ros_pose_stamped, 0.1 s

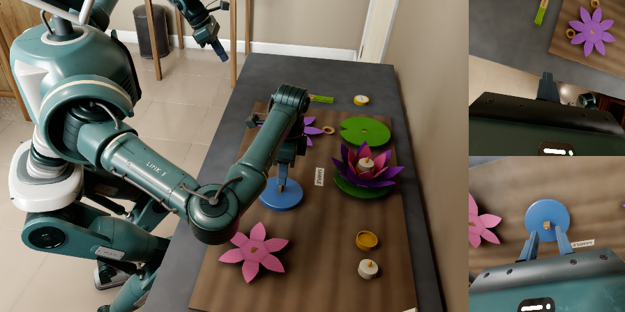R 450 -284 822, -2 0 -100, 48 88 -1, 34. L 448 196 905, 46 -21 -86, -42 -91 0, 0. Base. Camera 131 -911 1472, 23 73 -65, 95 -31 -1
right_pose: {position: {x: 0.4504, y: -0.2840, z: 0.8221}, orientation: {x: -0.246, y: -0.969, z: 0.002, w: 0.008}}
right_gripper: {position: 0.0338}
left_pose: {position: {x: 0.4482, y: 0.1963, z: 0.9055}, orientation: {x: 0.942, y: -0.209, z: 0.257, w: 0.055}}
left_gripper: {position: 0.0000}
base: {forward: 0.0000, left: 0.0000, turn_left: 0.000}

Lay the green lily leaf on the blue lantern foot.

right_pose: {position: {x: 0.4505, y: -0.2834, z: 0.8220}, orientation: {x: -0.246, y: -0.969, z: 0.003, w: 0.007}}
left_pose: {position: {x: 0.4485, y: 0.1967, z: 0.9053}, orientation: {x: 0.942, y: -0.209, z: 0.257, w: 0.056}}
base: {forward: 0.0030, left: 0.0110, turn_left: -0.026}
